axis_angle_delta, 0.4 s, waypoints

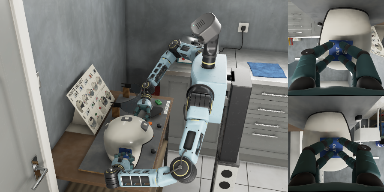R 387 -62 141, 1 87 -50, -100 1 0, 11, tips 19 -14 131, 19 14 131, -19 14 131, -19 -14 131. L 390 253 138, -1 -94 -33, 100 -1 0, 11, tips 19 14 131, 19 -14 131, -19 -14 131, -19 14 131. Base. Camera 75 1358 1189, 17 -84 -52, -98 -21 1

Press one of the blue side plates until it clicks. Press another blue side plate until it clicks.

right position: 0.1 1.3 0.0; rotation: 0.78 0.63 0.00 0.5; gripper: 1.2; thumb: 0.0 0.0 0.0; index: 0.0 0.1 0.0; middle: 0.0 0.1 0.0; ring: 0.0 -0.1 0.0
left position: -0.1 -1.2 0.0; rotation: 0.78 0.62 -0.01 0.5; gripper: 1.2; thumb: 0.0 0.0 -0.1; index: 0.0 0.0 0.0; middle: 0.0 -0.1 0.0; ring: 0.0 0.0 0.0
base: 0.0 0.0 0.0
